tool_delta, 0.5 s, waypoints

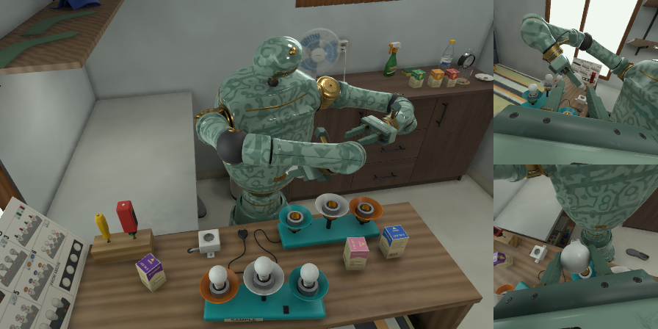R 140 642 799, -47 65 59, 79 1 62, 49. L 317 583 876, -88 0 -47, -47 0 88, 42. Base. Camera 949, -2 61 79, 100 3 0

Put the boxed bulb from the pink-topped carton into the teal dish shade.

R473479518553469440495 L500500500500500500500 B500500500
